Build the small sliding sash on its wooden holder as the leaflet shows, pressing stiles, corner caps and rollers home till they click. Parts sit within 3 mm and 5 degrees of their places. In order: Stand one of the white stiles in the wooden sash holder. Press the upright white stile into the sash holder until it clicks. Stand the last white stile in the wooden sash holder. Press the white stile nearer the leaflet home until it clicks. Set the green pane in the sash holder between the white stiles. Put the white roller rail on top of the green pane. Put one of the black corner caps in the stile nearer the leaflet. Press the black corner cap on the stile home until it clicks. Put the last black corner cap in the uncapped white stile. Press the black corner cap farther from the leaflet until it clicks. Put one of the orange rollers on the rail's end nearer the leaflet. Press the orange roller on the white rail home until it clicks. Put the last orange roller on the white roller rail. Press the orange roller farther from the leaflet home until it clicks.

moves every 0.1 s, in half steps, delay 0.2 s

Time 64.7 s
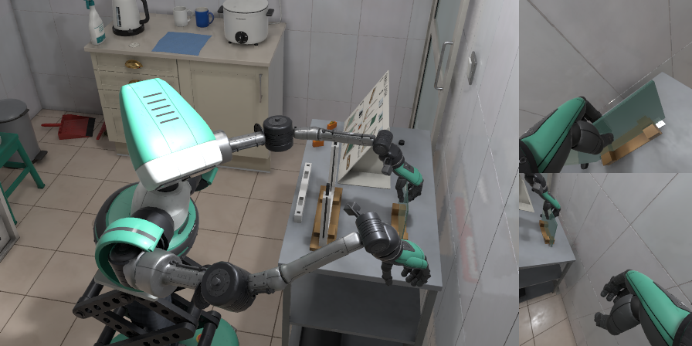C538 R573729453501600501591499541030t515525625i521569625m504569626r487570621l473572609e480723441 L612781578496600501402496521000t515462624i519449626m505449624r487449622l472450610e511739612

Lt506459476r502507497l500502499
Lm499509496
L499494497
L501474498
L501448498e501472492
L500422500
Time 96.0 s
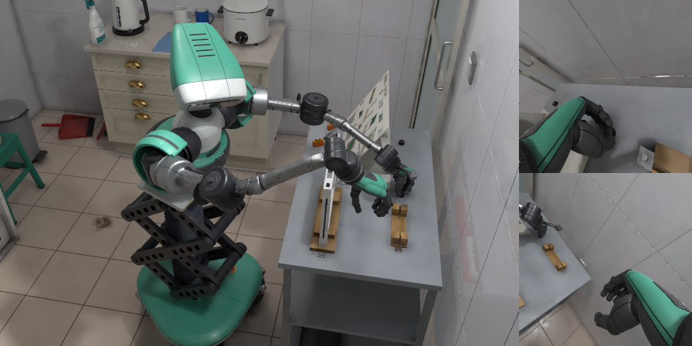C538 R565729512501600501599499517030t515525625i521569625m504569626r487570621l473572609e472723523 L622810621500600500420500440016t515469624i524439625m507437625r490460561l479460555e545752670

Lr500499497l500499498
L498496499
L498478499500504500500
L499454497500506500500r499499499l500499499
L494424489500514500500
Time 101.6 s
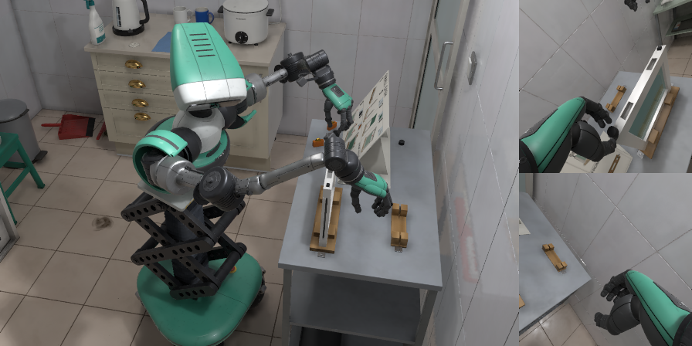C538 R565728512501600501599499517030t515525625i521569625m504569626r487570621l473572609e472723523 L558742625499600500425499566027t515474625i524432626m506432625r490459561l478460557e530734716

Lt500494500i499506500m500505500r500501504
L500500500r500501502l500500501
L500502500t500494500i500507500m500505500
Lt500495499i500507499m500505500
L500502500t500495499i500507499m500505500
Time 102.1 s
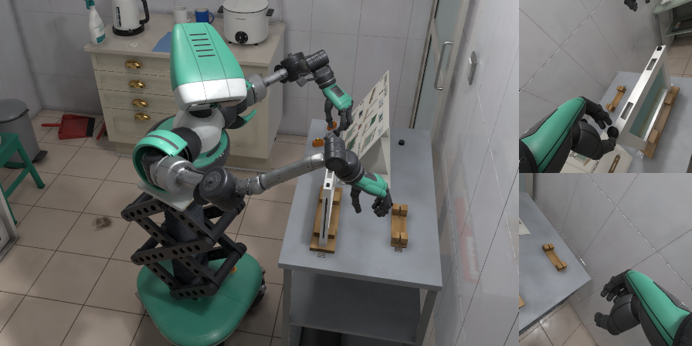C538 R565728512501600501599499517030t515525625i521569625m504569626r487570621l473572609e472723523 L558742625499600500425499566019t515470625i523437626m506436625r490460566l478461559e530734716

L500502500t500496500i500506500m500505500
L500504500i500504500m500505500
Lt500497500i500505500m500505500
L499504502t500496500m500505500
L499508502t500496500m500505500
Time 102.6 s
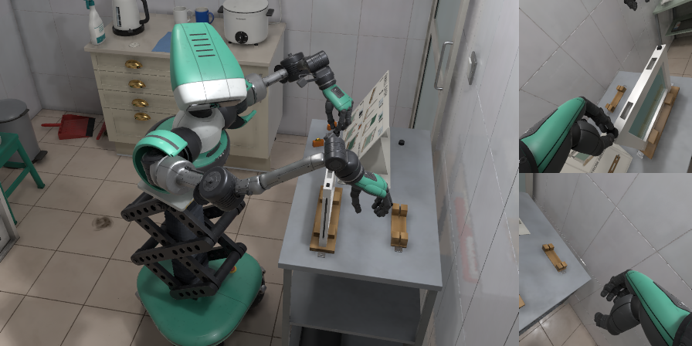C538 R565728512501600501599499517030t515525625i521569625m504569626r487570621l473572609e472723523 L558743625499600500425499566003t515464624i524447625m506444625r490460566l478461560e530734716

L500510500t500496500m500503500
L499514502t500499500i500501500m500501500
L499520502t500494498i499503499m500503499r500500499l501500499
L499524502r500500497l501500497
L499528502t500496498i500501499m500502499
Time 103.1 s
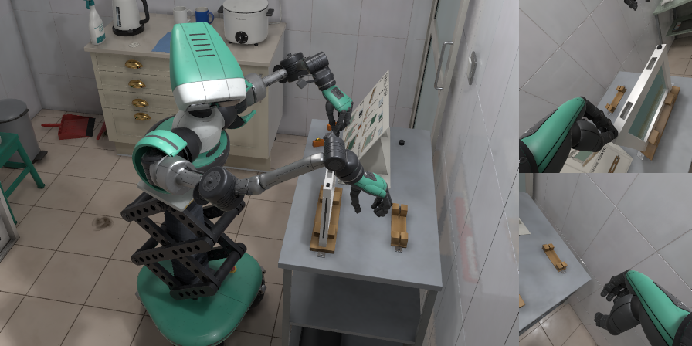C538 R565728512501600501599499517030t515525625i521569625m504569626r487570621l473572609e472723523 L558743625500600499425501566000t515460625i523450625m506449625r490460566l478461560e530734717

L499532502r500500497l500500497
L498536504r500499498l500499498
L498540504r500499498
L504502502500500500500t501492498i499502500m500501500
Li499503500
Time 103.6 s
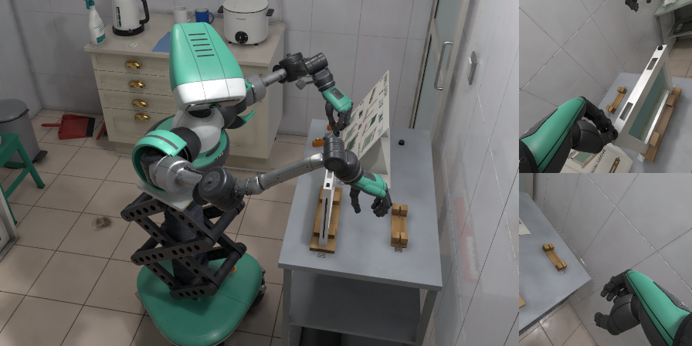C538 R565728512501600501599498517030t515525625i521569625m504569626r487570621l473572609e472723523 L559744625501600498425502566000t515460624i523451624m506451624r490460562l479460556e529735718

R504500502 Lt501492498i499503499m499502499l500500499
Lt501491497m499503498r500499498
Lt501491497i499504498m500504498l500500498
L500502500t501490496i499504498m500504498r499499498l500499498
R499498497 Lt501489496r499500498
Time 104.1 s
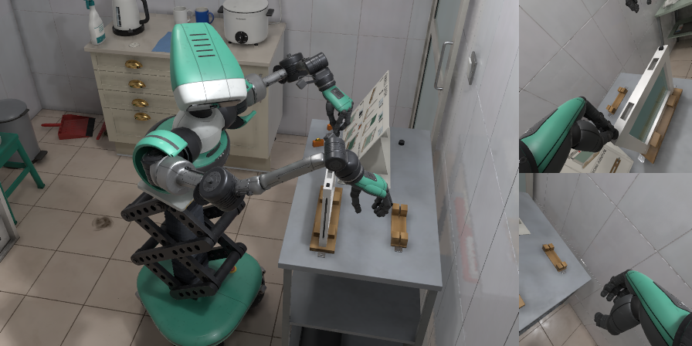C538 R565729512501600500599499517030t515525625i521569625m504569626r487570621l473572609e472723523 L559744625502600498425503566000t515458624i523451625m506451624r490459560l479460554e529735718

R482490485499504502500 L500492500t501497498i500496500m500497500r499500500l500500501
R461480469498508504500 L500478500t500513501i502482502m501482502r500500503l501502503
R441468451497510507500 L505458504496502505500t500525500i502471501m501476501r500501504l501503504
R430460437495510511500 L510446511491504509500t500526501i501474500m500475501l501501505
R423456432494510513500 L515450516493504510500t500516500i499484499r500500502
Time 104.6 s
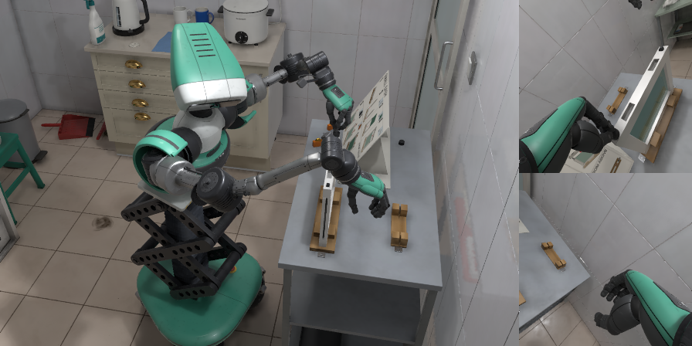C538 R560726507499600500599501513030t515525625i521569625m504569626r487570621l473572609e468721520 L559741625501600498425502566009t515465624i524443627m507440625r490458560l479460555e530734716

R422456434494510513500 L515462516495504506500t500506500i499494499m499493500r500500502
R419458431496510509500 L509478509498504504500r500500502l500500501
R417460432497510507500 Lr500500502l500500501
R412464432499512502500 L500498500500500500500
R411468434499514497500 Lr500501501
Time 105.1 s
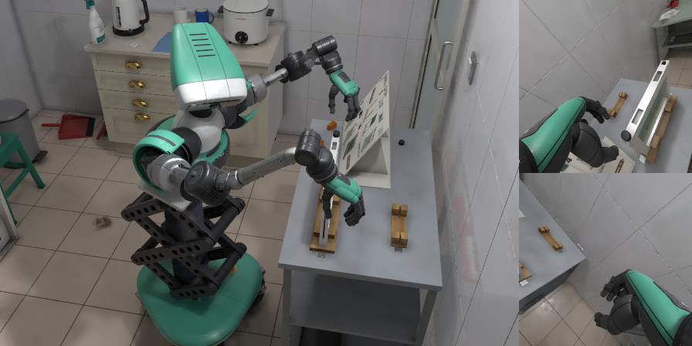C538 R541716491491599496599509505030t515525625i521569625m504569626r487570621l473572609e462714519 L562731628495600493427501569050t515486624i524421626m506420626r490459564l479461559e531733715

R406472436501516494500 Lr500501501
R403478438502516490500 L498500499
R401482442503516488500
R400488444502516490500
R399490446501514492500
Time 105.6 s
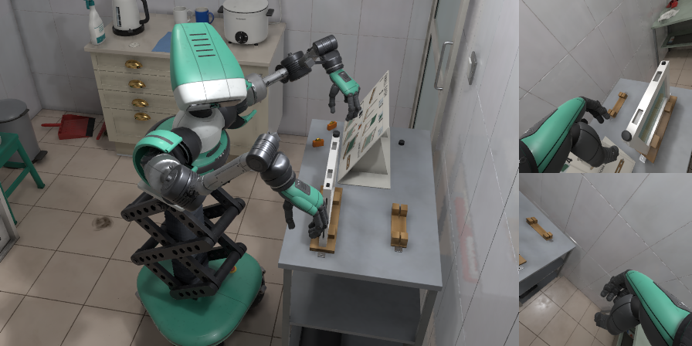C538 R515707471495600498599505490030t515525625i521569625m504569626r487570621l473572609e443715509 L562731628495600493427501569050t515486624i524421625m506420626r490460566l479461560e531733715

R402492449501512494500
R419490457502508496500
R439490466501506498500
R467494481
R490498493
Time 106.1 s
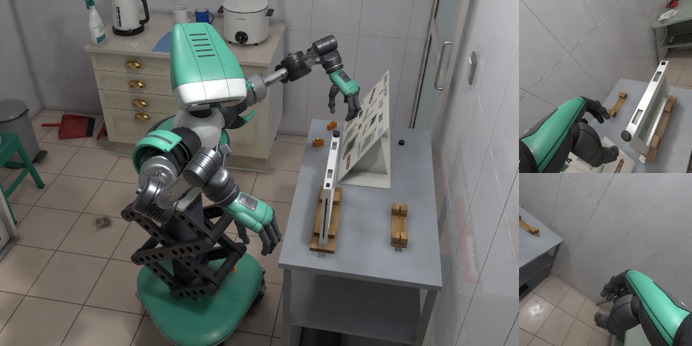C538 R491705457502600500598498479030t515525625i521569625m504569626r487570621l473572609e431716506 L562731628495600493427501569050t515486624i524421625m506420626r490460566l479461560e531733715

hold
hold
hold
B500504500
B499511500
